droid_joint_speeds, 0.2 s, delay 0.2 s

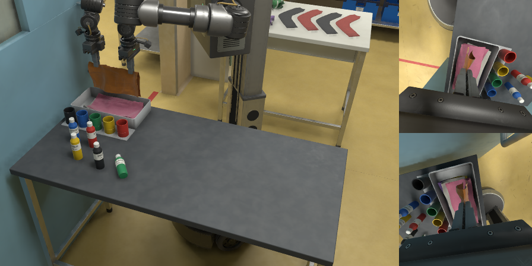R joints 104 13 -121 88 -62 14 21, 566 -141 223, 0 0 -100, -59 -81 0, 2. L joints 99 -7 -107 99 -71 6 160, 426 -38 223, 0 0 -100, 59 81 0, 2. Torso joints 865. Base. Camera 614 1632 1142, -23 -76 -61, -96 28 1

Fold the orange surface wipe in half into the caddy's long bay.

[-0.07, 0.12, -0.03, 0.14, 0.05, -0.14, 0.01, 0.96, -0.10, -0.12, -0.04, -0.06, 0.02, -0.08, 0.06, 0.97, 0.000, 0.000, 0.000, 0.00]
